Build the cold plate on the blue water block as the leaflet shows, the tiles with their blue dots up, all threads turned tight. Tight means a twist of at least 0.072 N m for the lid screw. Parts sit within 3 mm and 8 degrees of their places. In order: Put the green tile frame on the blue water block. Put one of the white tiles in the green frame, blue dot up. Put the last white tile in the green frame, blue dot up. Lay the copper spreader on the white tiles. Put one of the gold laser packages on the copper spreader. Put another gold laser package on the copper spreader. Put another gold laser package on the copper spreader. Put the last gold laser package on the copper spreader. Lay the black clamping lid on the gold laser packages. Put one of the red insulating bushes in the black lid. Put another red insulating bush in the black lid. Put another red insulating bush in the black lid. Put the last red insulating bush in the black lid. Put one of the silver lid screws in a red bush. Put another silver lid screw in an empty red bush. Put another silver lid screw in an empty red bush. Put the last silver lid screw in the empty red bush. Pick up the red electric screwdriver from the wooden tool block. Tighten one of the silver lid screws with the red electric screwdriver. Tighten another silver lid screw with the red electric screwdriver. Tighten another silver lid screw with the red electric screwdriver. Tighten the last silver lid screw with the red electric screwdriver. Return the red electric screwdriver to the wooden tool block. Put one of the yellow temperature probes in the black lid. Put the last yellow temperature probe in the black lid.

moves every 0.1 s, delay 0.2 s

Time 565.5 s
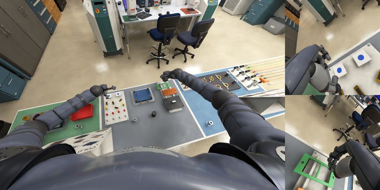C558 R552668390499600500479500598006t516537623i523559625m506559625r490540564l479539558e591594298 L428669357500600500525500403030t516484607i516422608m506456574r490460566l479461560e388601268 E500559

R500501500
R499507501500498499500
R499514501500497499500
R499516501500497500500
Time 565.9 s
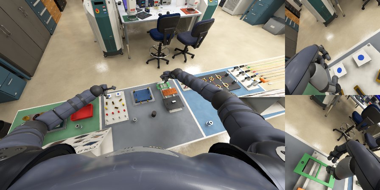C558 R551669390500600500478500598014t515532624i524561625m506561625r490540566l479539559e590594299 L428669357500600500525500403030t516484607i516422608m506456574r490460566l479461560e388601268 E500559

R499514500
R500511500
R500508500
R500504500
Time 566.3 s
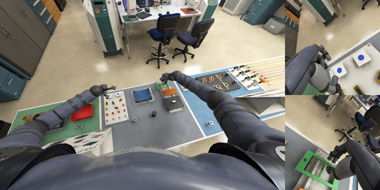C558 R551675390500600500475500597014t515532624i524561625m506561625r490540566l479539559e587596299 L428669357500600500525500403030t516484607i516422608m506456574r490460566l479461560e388601268 E500559

hold
hold
Rt500505500i500495500m500495500
hold
Ri500495500m500495500
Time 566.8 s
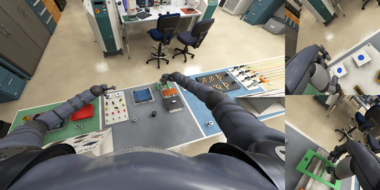C558 R551676391500600500475500597012t515533624i524560626m506561626r490540566l479539559e586596299 L428669357500600500525500403030t516484607i516422608m506456574r490460566l479461560e388601268 E500559

Rt500504500i500494500m500494500
Rt499500500i500497500m500499500
Rt500507498i499497499m500497498r500500499
Rt501514495i498495497m500495496r500500497l501500497
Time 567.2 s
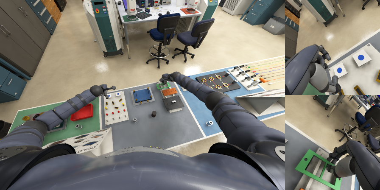C558 R551676391500600500475500597005t515535625i524555626m506555626r490540566l479539559e586596299 L428669357500600500525500403030t516484607i516422608m506456574r490460566l479461560e388601268 E500559

Rt502519493i498493497m500493496
R500499500r500500497
R500494500i499492497m499492497r500500497l501500497
R500486500e510492501
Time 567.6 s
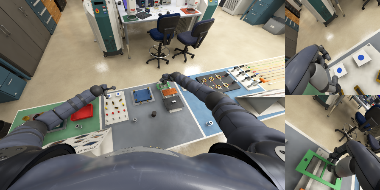C558 R551676390500600500475500597002t515538624i523555626m507555625r491540563l479539557e586596299 L428669357500600500525500403030t516484607i516422608m506456574r490460566l479461560e388601268 E500559

R499473499m499492496r500500497
R494464497r499500497l500500498
R482466491
R470473484r500501497l500501498
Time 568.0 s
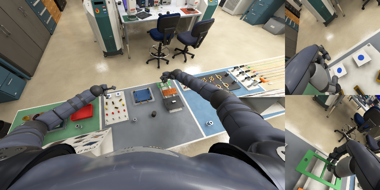C558 R550666390500600500476500597002t515538624i524555625m506555625r491540560l479539554e592592299 L428669357500600500525500403030t516484607i516422608m506456574r490460566l479461560e388601268 E500559

R462485479
R458495478
R457499478i498492497r499501499l500501499e488507502
R460500479
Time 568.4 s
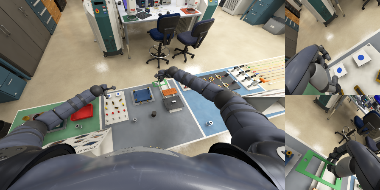C558 R535658382500600501476499597002t515538624i524555625m506555625r491541557l479540552e592593298 L428668357500600500525500403030t516484607i516422608m506456574r490460566l479461560e388601268 E500559

R463500480
R465500481t503517494r500501499l500501499
R468500483
R471501484
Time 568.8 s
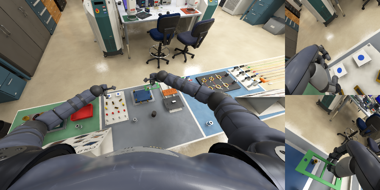C558 R518658373500600500476500597002t515538624i524555625m506555625r490541557l478541551e586597299 L428669357500600500525500403030t516484607i516422608m506456574r490460566l479461560e388601268 E500559

R475502487t502517494r500502499
R479503489
R483506490
R487508492e491503501
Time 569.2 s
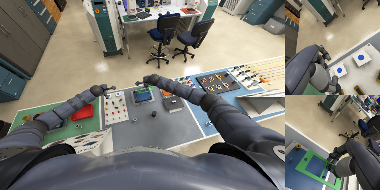C558 R507659367500600500476500597002t516538624i524555625m506555625r490543556l478542551e580600299 L428669357500600500525500403030t516484607i516422608m506456574r490460566l479461560e388601268 E500559

R493509496
R497508499
R500506499
hold
